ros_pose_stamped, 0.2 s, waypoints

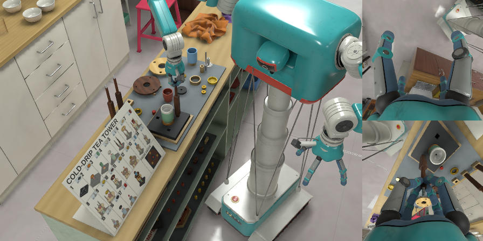R 322 -315 1044, -2 -4 -100, 22 -97 3, 5, tips 0 -7 122, 9 0 122, 0 11 123, -9 0 122. L 405 399 1213, 0 0 -100, 0 -100 0, 126, tips 0 73 123, 73 0 123, 0 -73 123, -73 0 123. Base. Camera 1105 620 2118, -44 -52 -73, -73 69 -5
right_pose: {position: {x: 0.3218, y: -0.3153, z: 1.0445}, orientation: {x: 0.993, y: 0.113, z: -0.011, w: 0.017}}
right_gripper: {position: 0.0049}
right_thumb: {thumb_x: 0.0000, thumb_y: -0.0072, thumb_z: 0.1221}
right_index: {index_x: 0.0094, index_y: 0.0000, index_z: 0.1217}
right_middle: {middle_x: 0.0000, middle_y: 0.0111, middle_z: 0.1225}
right_ring: {ring_x: -0.0087, ring_y: 0.0000, ring_z: 0.1225}
left_pose: {position: {x: 0.4048, y: 0.3990, z: 1.2134}, orientation: {x: -1.000, y: 0.000, z: 0.001, w: 0.000}}
left_gripper: {position: 0.1261}
left_thumb: {thumb_x: 0.0000, thumb_y: 0.0727, thumb_z: 0.1231}
left_index: {index_x: 0.0728, index_y: 0.0000, index_z: 0.1231}
left_middle: {middle_x: 0.0000, middle_y: -0.0728, middle_z: 0.1231}
left_ring: {ring_x: -0.0728, ring_y: 0.0000, ring_z: 0.1231}
base: {forward: 0.0000, left: 0.0000, turn_left: 0.000}

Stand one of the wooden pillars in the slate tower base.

right_pose: {position: {x: 0.3212, y: -0.3159, z: 1.0323}, orientation: {x: 0.993, y: 0.113, z: -0.006, w: 0.015}}
right_gripper: {position: 0.0000}
right_thumb: {thumb_x: 0.0000, thumb_y: 0.0198, thumb_z: 0.1009}
right_index: {index_x: -0.0277, index_y: 0.0020, index_z: 0.0832}
right_middle: {middle_x: -0.0010, middle_y: -0.0299, middle_z: 0.0825}
right_ring: {ring_x: 0.0303, ring_y: 0.0020, ring_z: 0.0795}
left_pose: {position: {x: 0.4045, y: 0.3986, z: 1.2130}, orientation: {x: -1.000, y: 0.000, z: 0.000, w: 0.000}}
base: {forward: 0.0002, left: -0.0001, turn_left: 0.001}
